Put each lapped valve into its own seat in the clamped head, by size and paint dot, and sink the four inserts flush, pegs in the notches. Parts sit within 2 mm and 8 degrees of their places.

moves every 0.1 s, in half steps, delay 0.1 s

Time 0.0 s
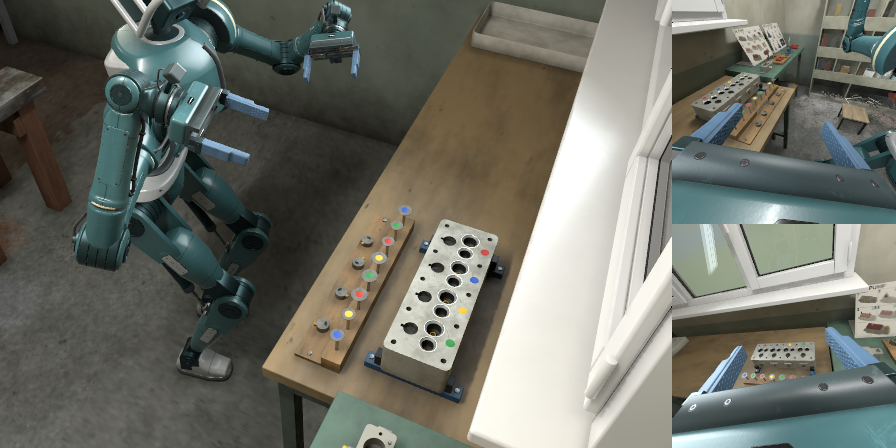C546 R474657450594528482481502402110e399710438 L504707575491528404403520515110e471746664

hold
R500494500 L500494500
R500480500e500480500 L500480500e500482500
R500464500e500464500 L500464500e500464500
R500450500e500450500 L500450500e502452500
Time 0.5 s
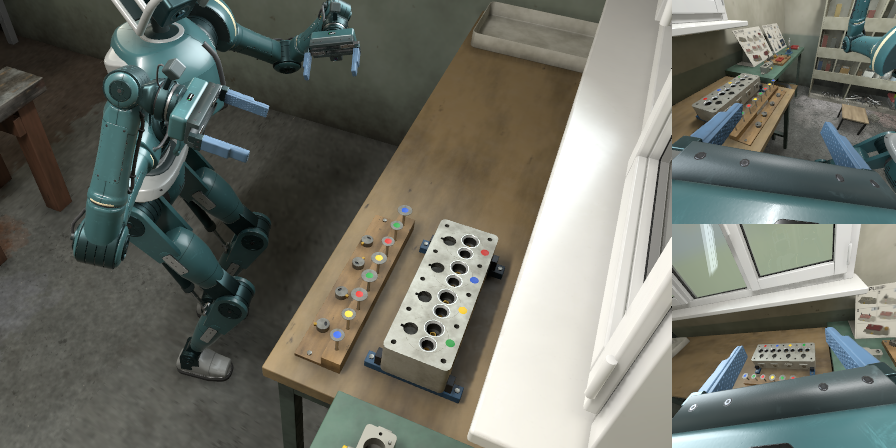C546 R474654450594528482481502402110e399708438 L504704575491528404403520515110e472745664

R500450500e498448500 L500450500e504452500
R500452500e498452500 L500452500e502454500
R500460500e500460500 L500460500e498458500
R500472500e504474502 L500470500e492466502
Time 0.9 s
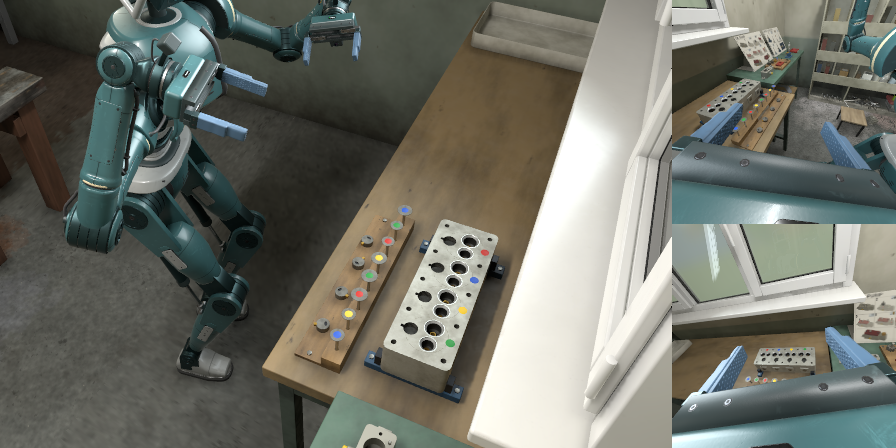C546 R474643450594528482481502402110e399697438 L504694575491528404403520515110e472735664

hold
R500498500
L500502500
hold
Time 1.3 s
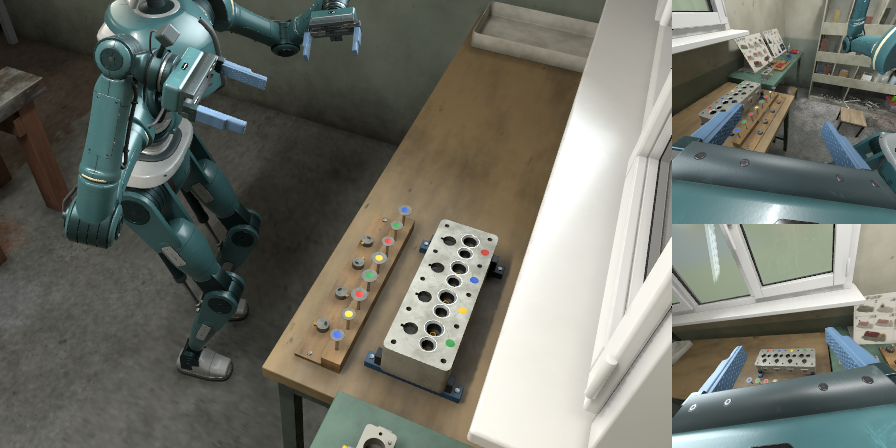C546 R474641450594528482481502402110e399694438 L504692575491528404403520515110e471731664

hold
hold
B502497498
B504493496
B507489493
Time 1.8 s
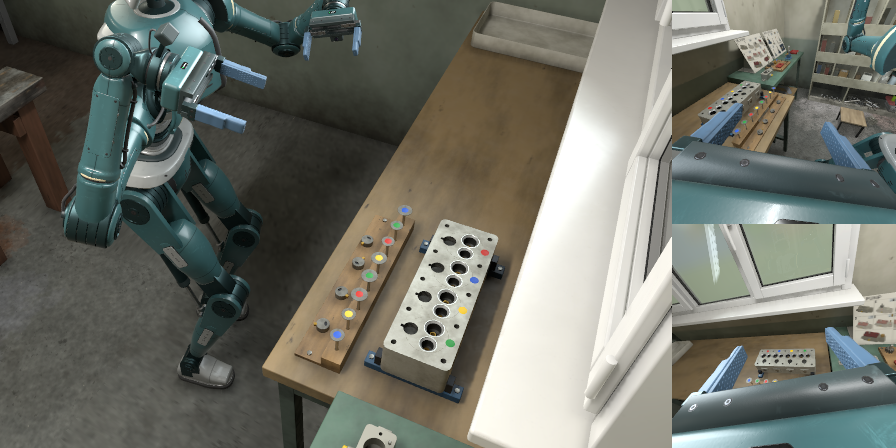C546 R473641448594528482480502402110e399694436 L505692574491528404403520515110e472731663

B509485491
B512480489
B514476487
B516473484
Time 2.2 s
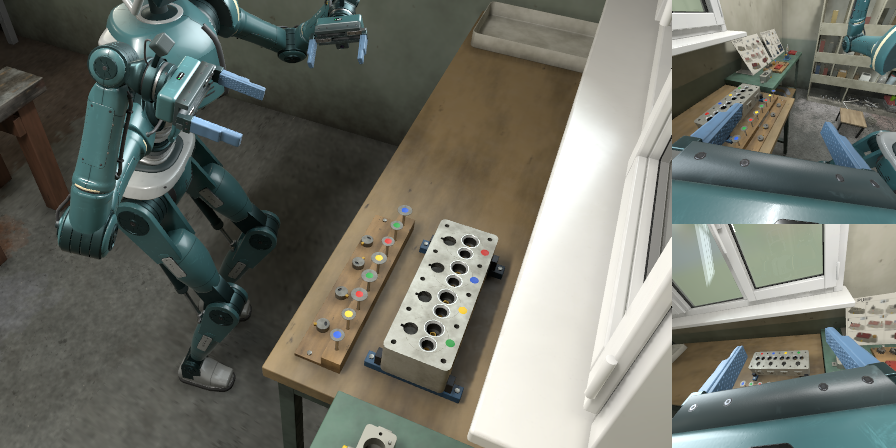C546 R473641440594528479478502403110e398694431 L508692564488528405404520518110e477731656

B518470482
B520467481
B521465480
B522463478
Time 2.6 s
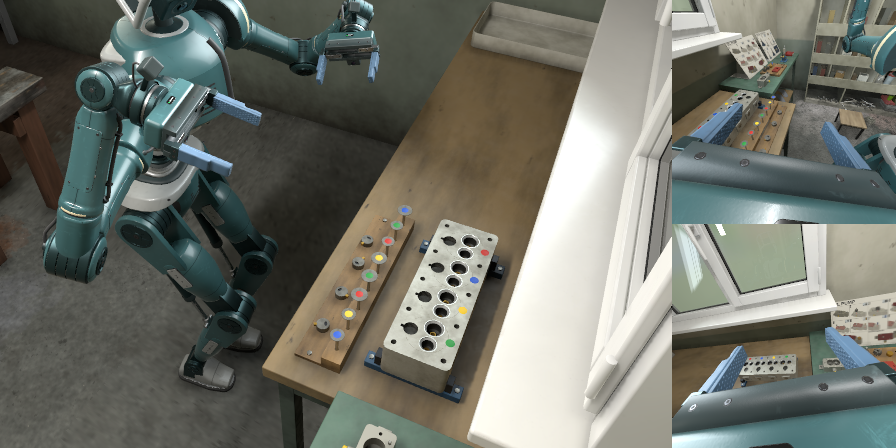C546 R472641422592528474473502404110e397694418 L513692545483528405405520523110e486731639

B523461477
B523460477
B523460477
B523460476
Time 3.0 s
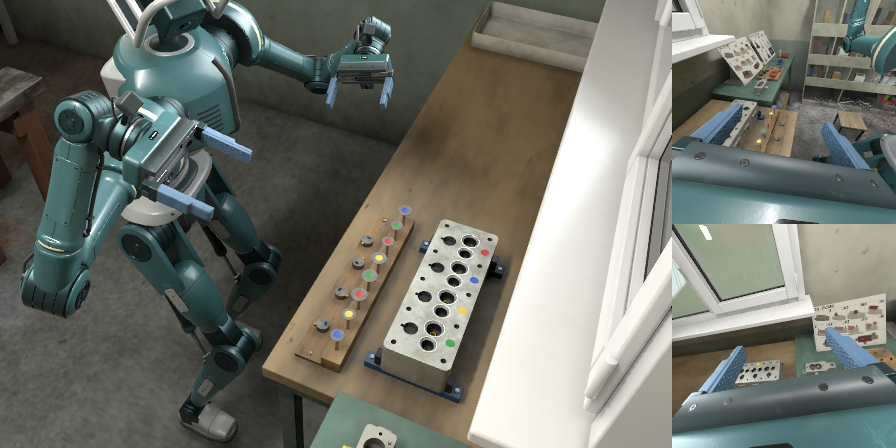C546 R469641400591528468466502406110e394694401 L518692519477528407407520529110e497731615

B524460476
B523461477
B522463479
B520465480
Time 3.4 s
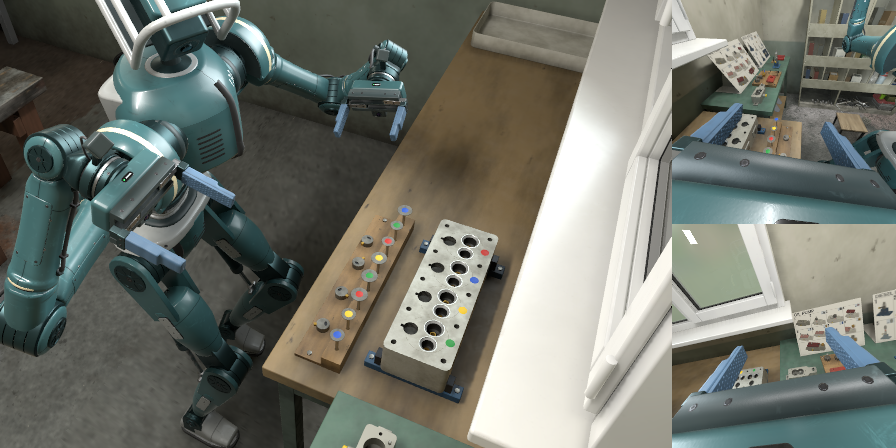C546 R464641377588528462460502408110e389694384 L521692493470528409409520536110e507731591

B519468481
B518471483
B516474485
B514477486
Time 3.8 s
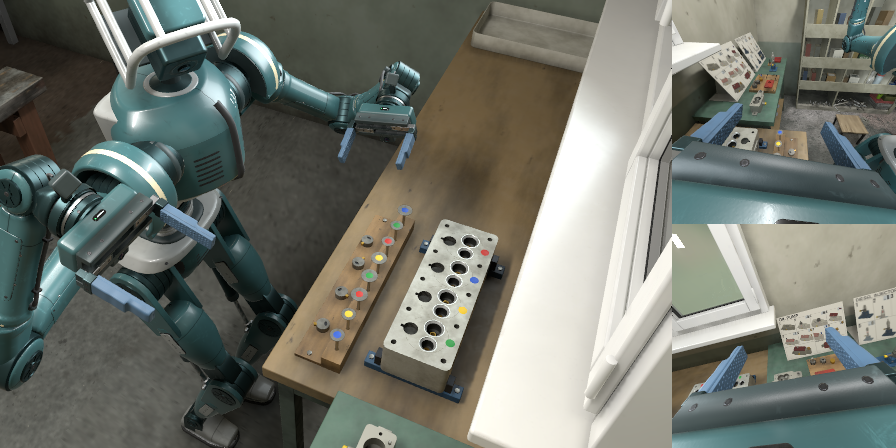C546 R459641358586528457455502411110e384694367 L523692471465528410411520541110e516731566

B511481488
B509485491
B507489494
B504493496
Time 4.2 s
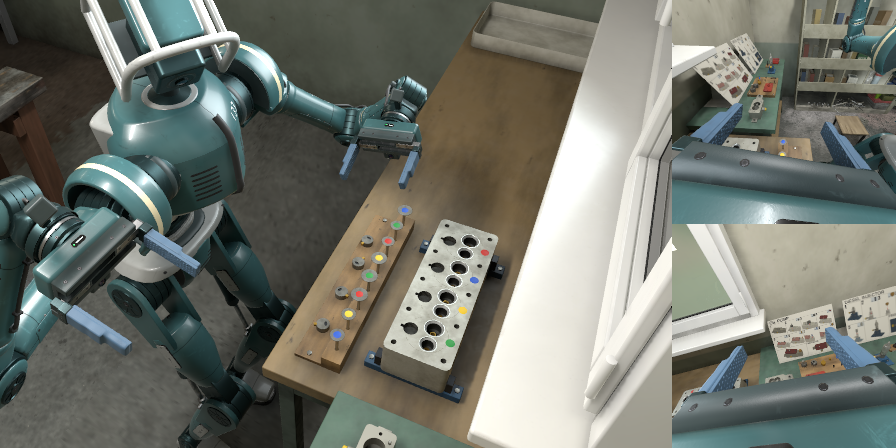C546 R456641350585528455452502412110e382694362 L523692461463528411412520543110e518731557

hold
hold
hold
hold
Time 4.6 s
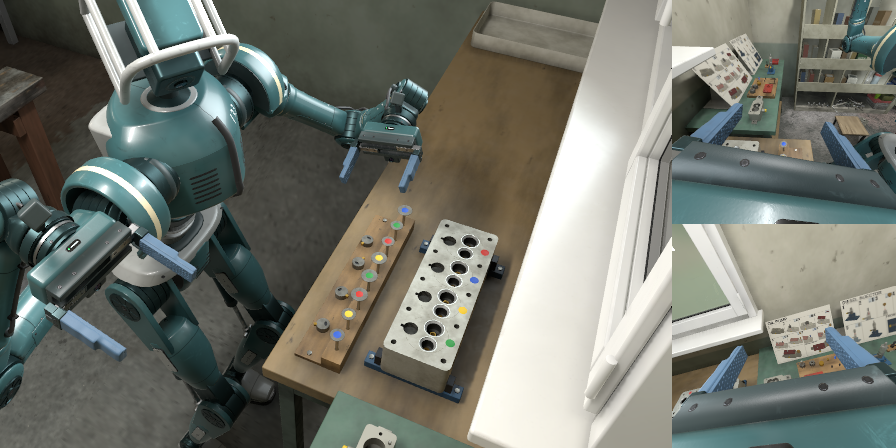C546 R455641349584528454452502412110e381694360 L523692459462528412412520544110e519731554

hold
hold
hold
L504504500502496502460
L510510502504492502460
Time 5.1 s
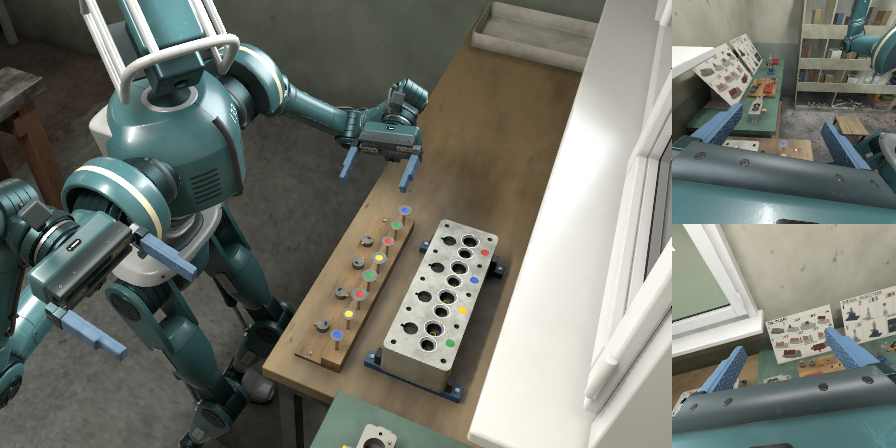C546 R456641349584528454452502412110e381694360 L523692459463528412412520543110e519731554

L520518504508486504460
L530524506512478508460
L536532508516472510460
L540538512520470510468
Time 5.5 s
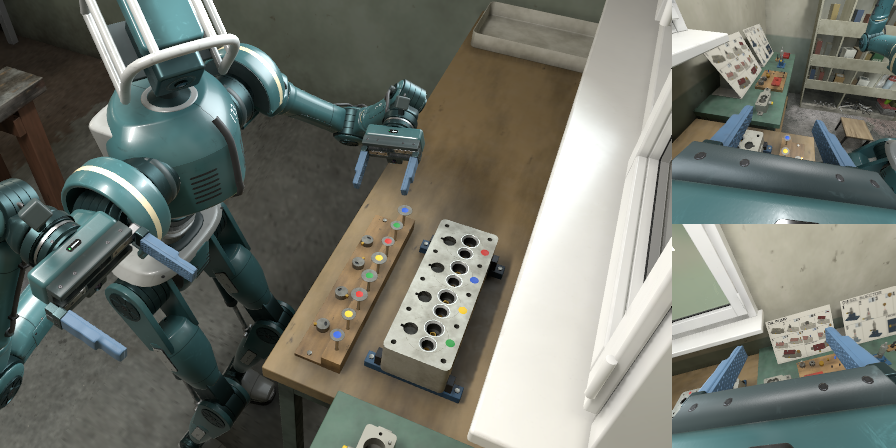C546 R456641349584528454452502412110e381694360 L529697461475534409406512531074e517730559

L542540514520468512500
L542540514520468512500
L540540516520468510500
L540540520520468510500
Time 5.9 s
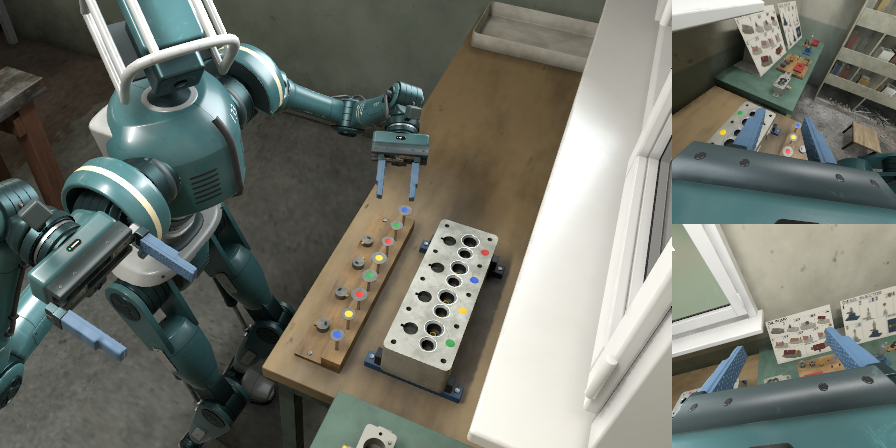C546 R456641349584528454452502412110e381694360 L536704463490544411401502512051e516728564

L538540524518468512500
L538542528518468512500
L536542532520466510500
L532540536520466510500
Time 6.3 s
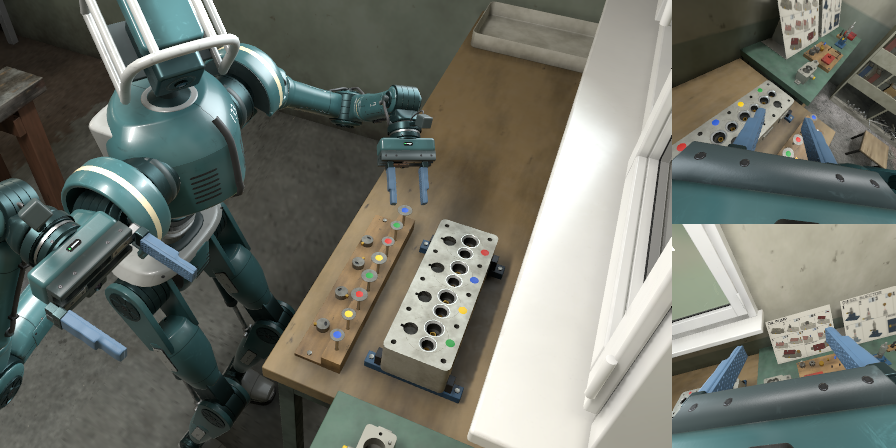C546 R456641349584528454452502412110e381694360 L545714470508557418401493485051e515725571

L528540538520468512500
L526540540520468512500
L525540544520468512500
L521540548520468510500
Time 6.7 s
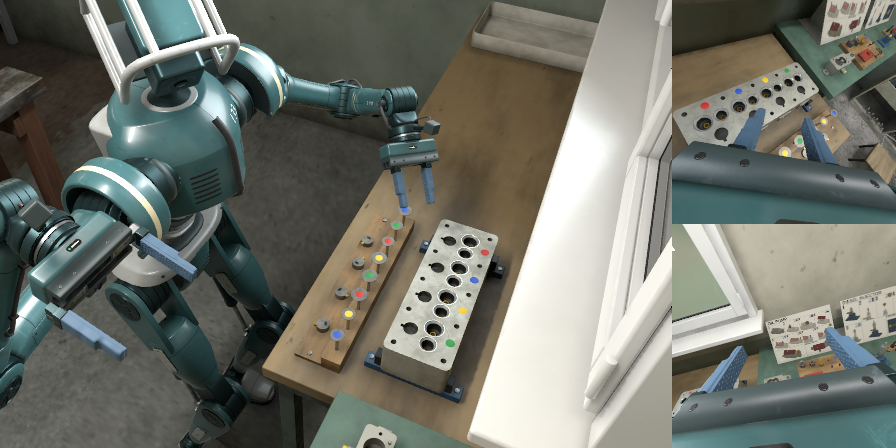C546 R456641349584528454452502412110e381694360 L551722478520569431409488461051e513722576

L517540550520468510500
L513538552520468510500e492494516
L511536554520468512500
L507534556520468512500
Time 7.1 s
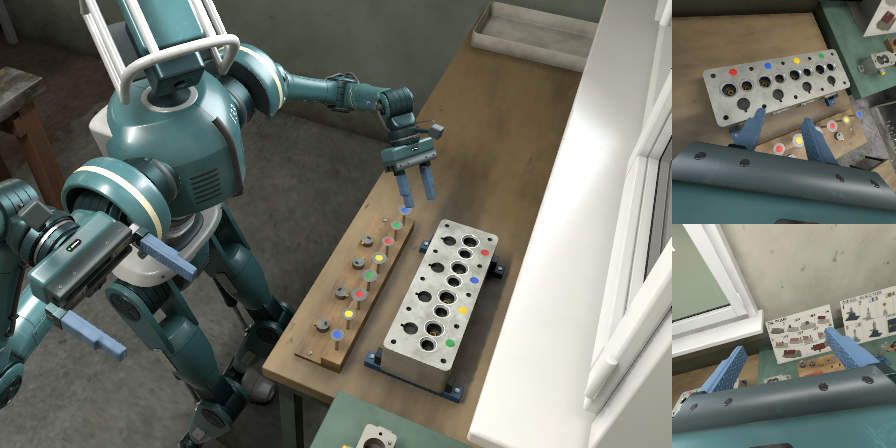C546 R456641349584528454452502412110e381694360 L554730488528579445419488442051e512721579

L505532558520468512500
L501532560520468512500
L499532560520466510500
L495532560520468510500
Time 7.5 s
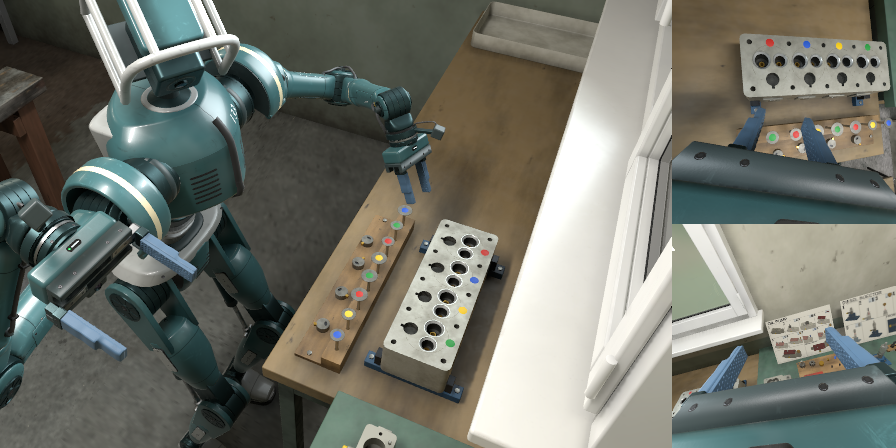C546 R456641349584528454452502412110e381694360 L554736500531588464436491423051e510719583

L493530562520468512500
L493534560518470512500
L495552546514476508500
L496566528510484506500
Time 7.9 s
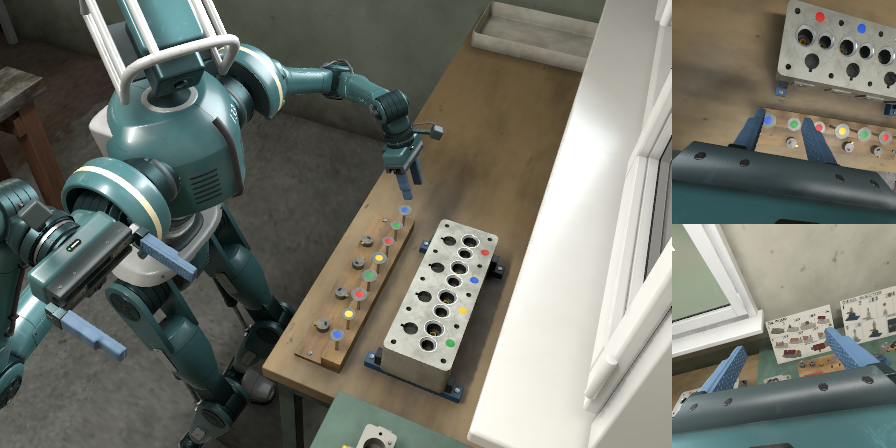C546 R456641349584528454452502412110e381694360 L553745513530594484457498410051e507716588

L498556514
L498536504
L500518500
hold
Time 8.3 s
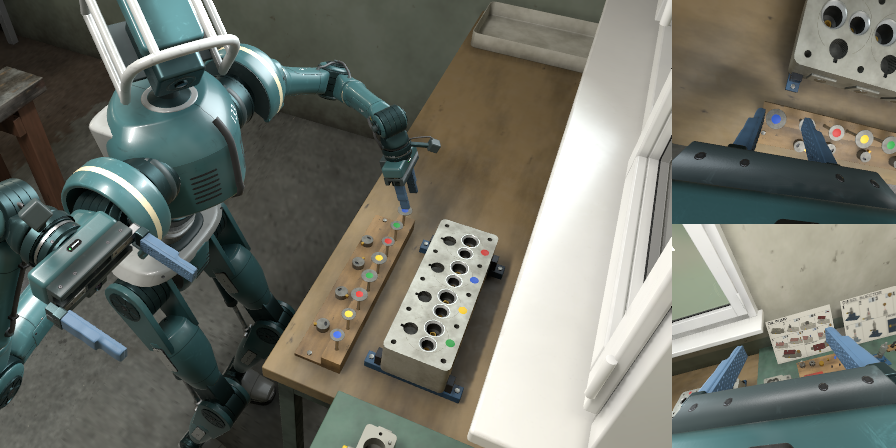C546 R456641349584528454452502412110e381694360 L553754515529595487460500408051e505717589

hold
hold
L500506504500500500495
L498516506
L498530512
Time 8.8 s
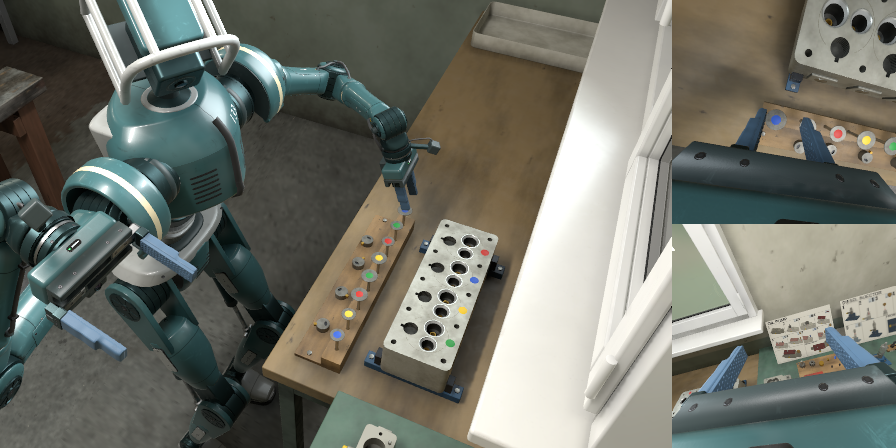C546 R456641349584528454452502412110e381694360 L553755516529595487460500408046e505718589

L498538514500498500500
L498536510
L500530504
L500522500
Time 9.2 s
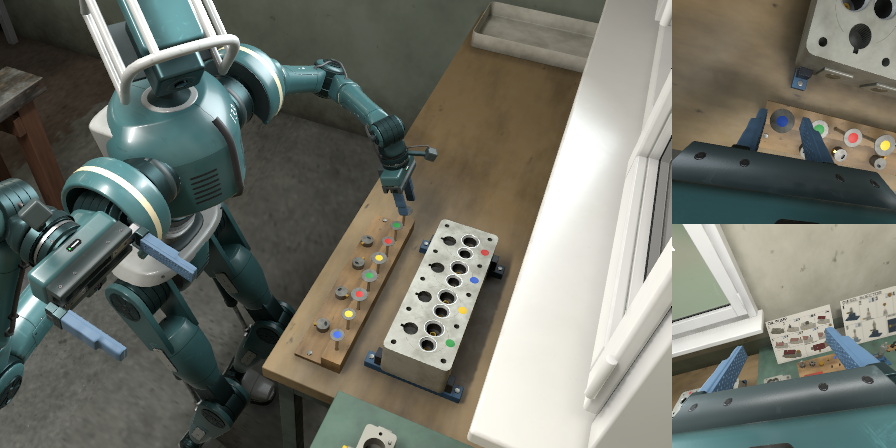C546 R456641349584528454452502412110e381694360 L552763518529595487461500408046e502718591

L500518500
hold
hold
L500500500
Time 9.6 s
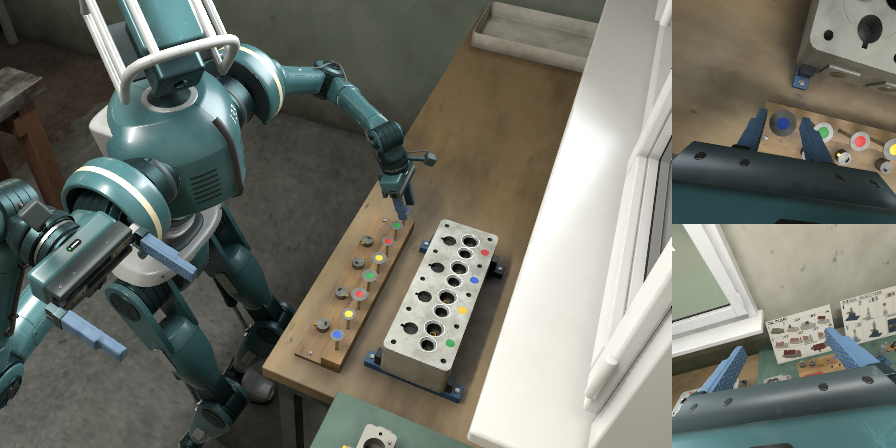C546 R456641349584528454452502412110e381694360 L552765518529595487461500408046e501719591

L500500500500500500493
hold
hold
L500500500500500500493
hold
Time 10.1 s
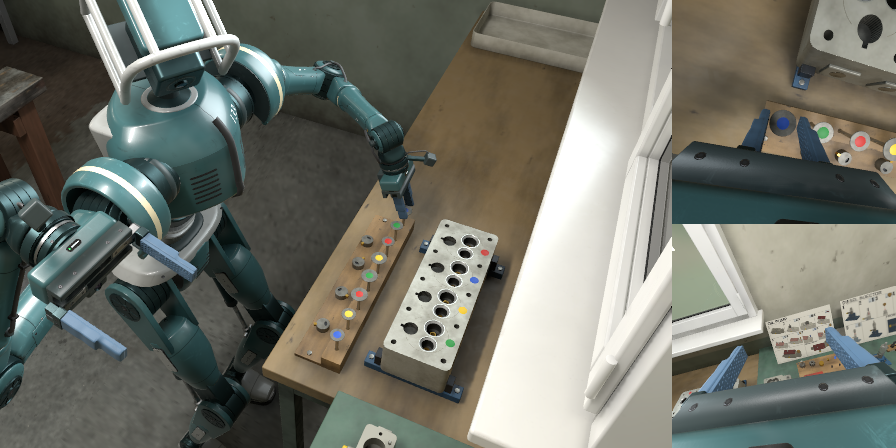C546 R456641349584528454452502412110e381694360 L552765518529595487461500408039e501719591

L500500500500500500493
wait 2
L500490500
L500478500
L500464500
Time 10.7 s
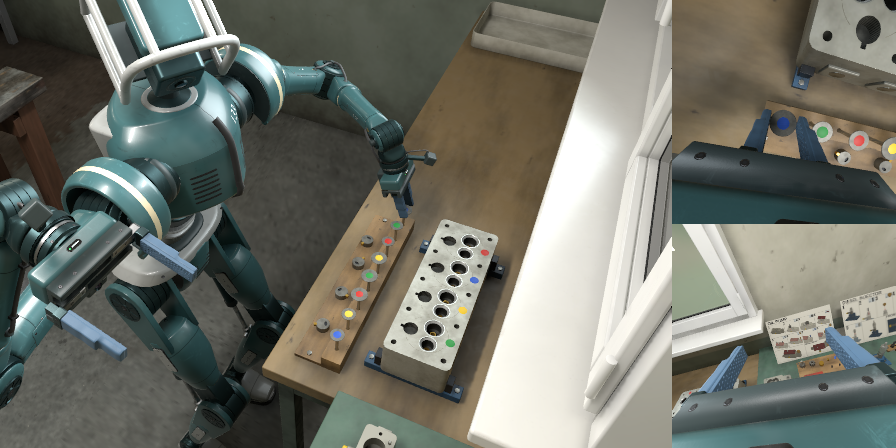C546 R456641349584528454452502412110e381694360 L552764518529595487461500408036e501719591

L500454500
L500442500
L502432498
L506418488
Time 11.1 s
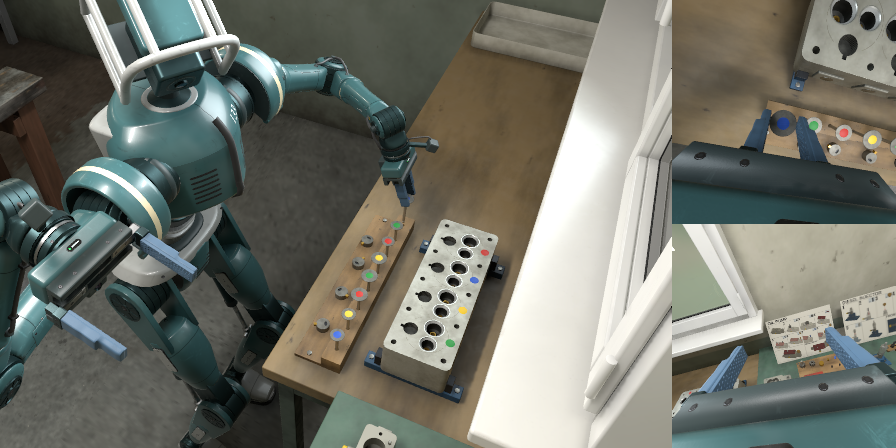C546 R456641349584528454452502412110e381694360 L552752518529595487461500408036e504715591

L514412474
L529428448e561510431
L539452424e571496419
L547474409e569490411
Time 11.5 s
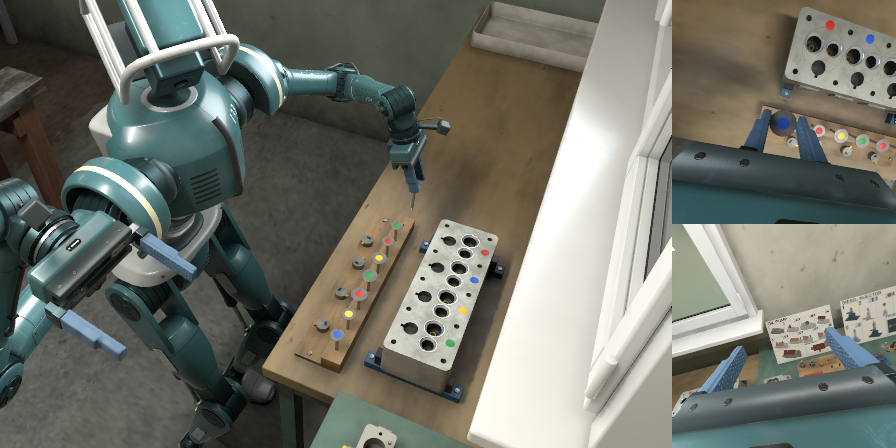C546 R456641349584528454452502412110e381694360 L556738510528595487460499408036e512716583

L549490405500500500500e559498405
L549498403
L551500403
L551500403
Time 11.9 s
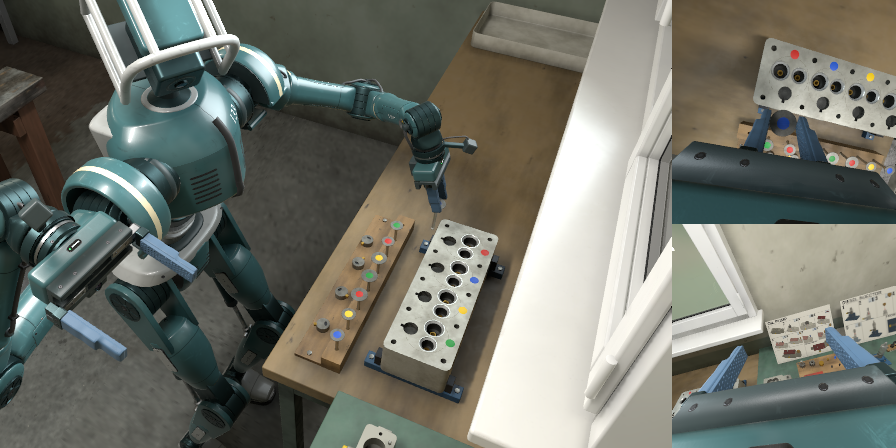C546 R456641349584528454452502412110e381694360 L568735487528595488460500408036e527715557

L549502407
L543508418
L535516434
L522522458
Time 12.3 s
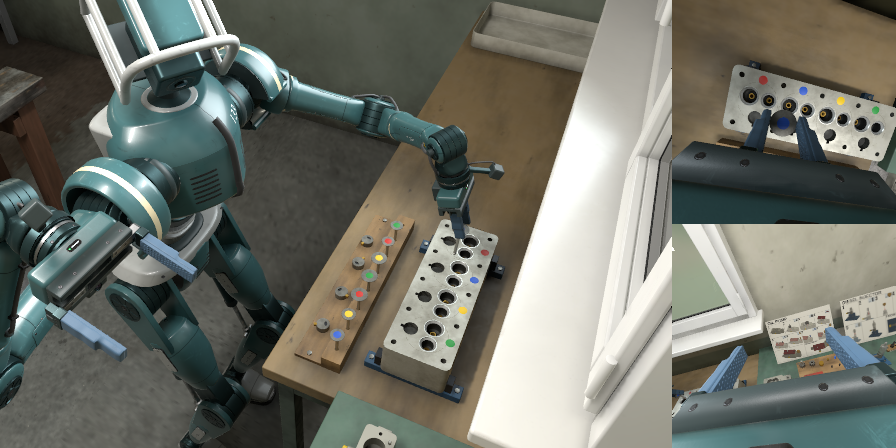C546 R456641349584528454452502412110e381694360 L576736472528595488460500408036e530713543

L510522482
L502516496
hold
hold
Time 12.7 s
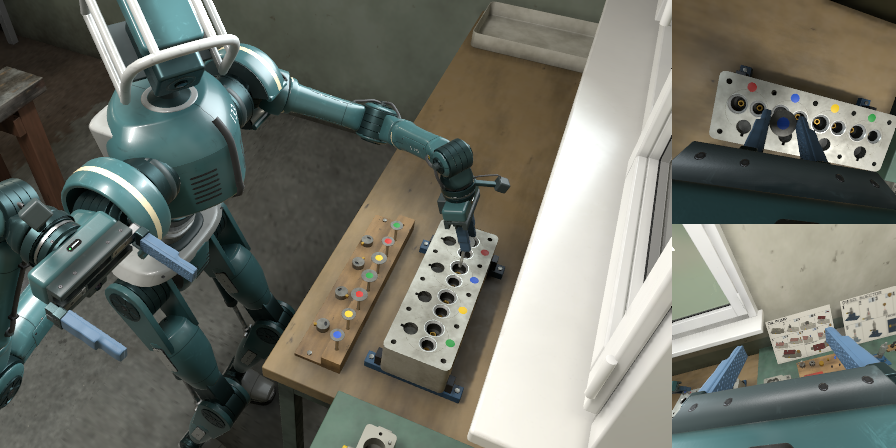C546 R456641349584528454452502412110e381694360 L578740468529595488460500408036e531714538

hold
L500508500
L500518500
L500526500
L500528500498500502500
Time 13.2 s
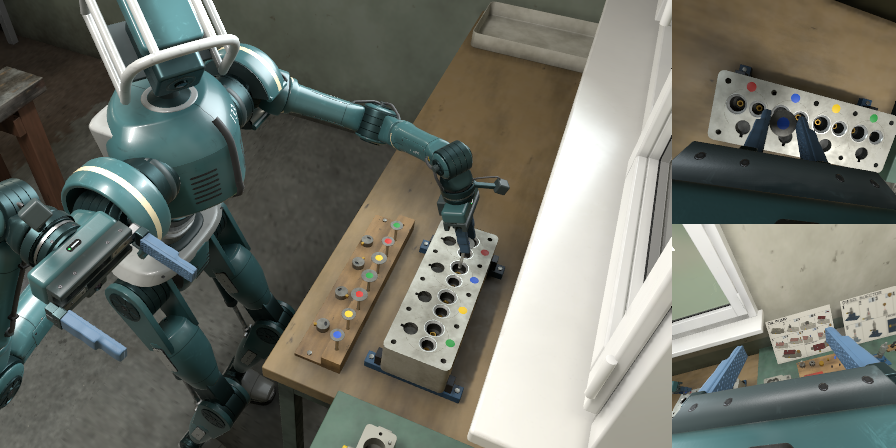C546 R456641349584528454452502412110e381694360 L578742468528595488460500408036e530714538

L500526500
L500524500
L498530500
L500540500
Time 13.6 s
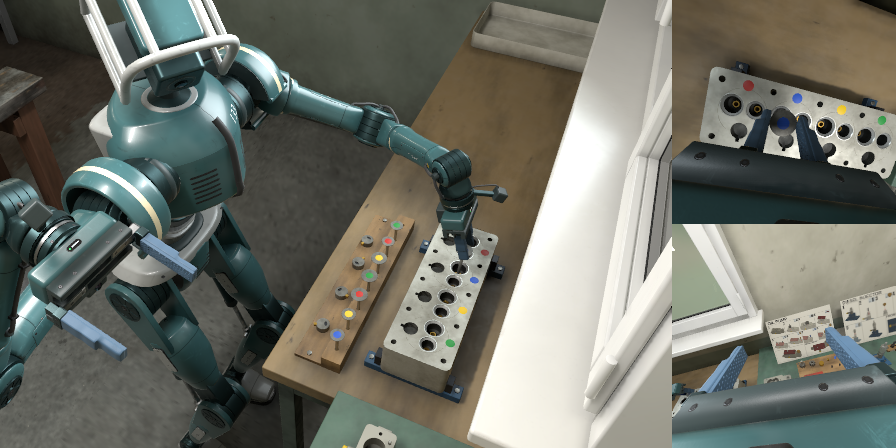C546 R456641349584528454452502412110e381694360 L578747468528595487460499408036e529717539

L500548500
L500548500
L500536500
L500524500
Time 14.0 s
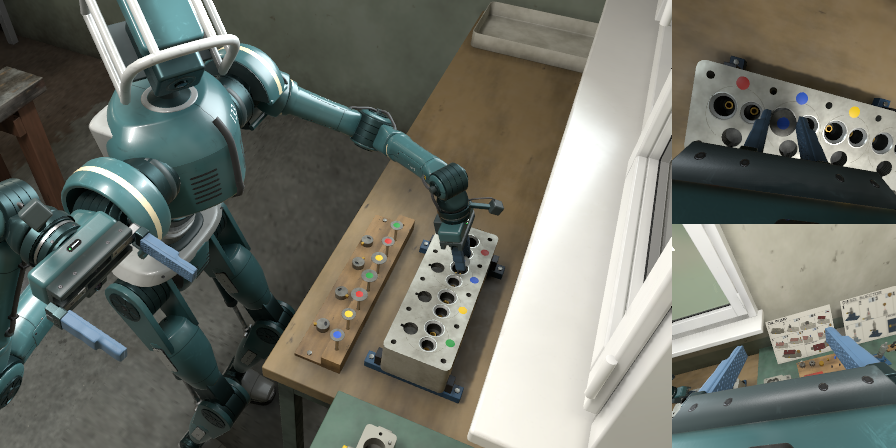C546 R456641349584528454452502412110e381694360 L578756468528595487460499408036e528720540

L500512500
hold
hold
hold
L500500500500500500510
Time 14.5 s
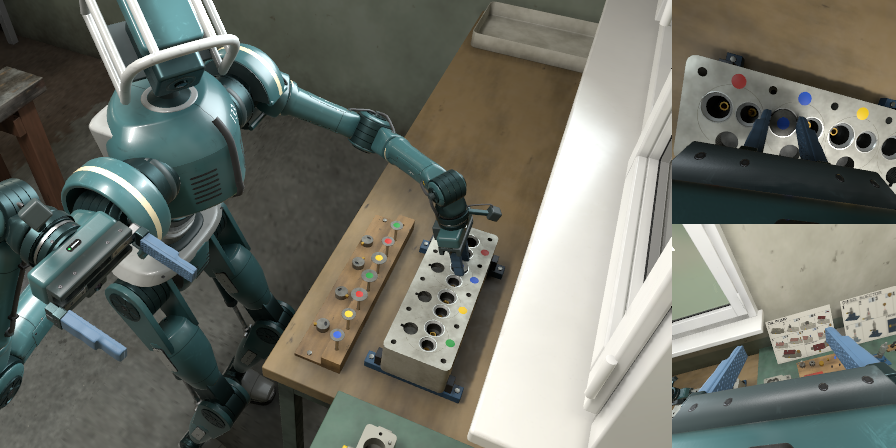C546 R456641349584528454452502412110e381694360 L578760468528595487460499408036e527722540

hold
hold
hold
L500494500500500500496
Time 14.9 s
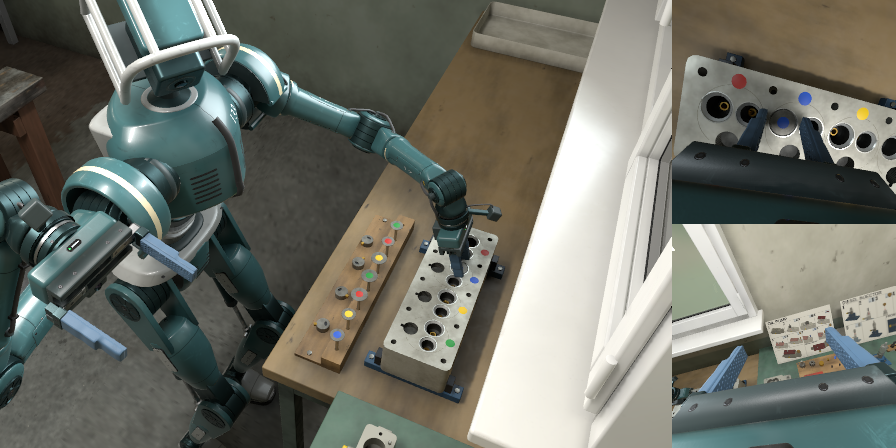C546 R456641349584528454452502412110e381694360 L578760468528595487460499408046e527722540

L500482500500502498500
L490470512500506498500
L474462530500510498500
L453468553500514498500
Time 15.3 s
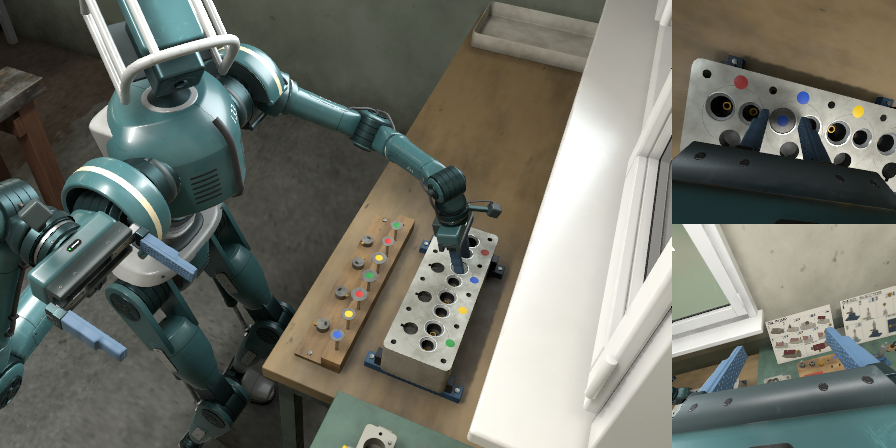C546 R456641349584528454452502412110e381694360 L577756468528595486458499409042e527721542

L437484571500516498500
L427498583500516500500e465510604
L423502587498516500500
L423502587498516500500
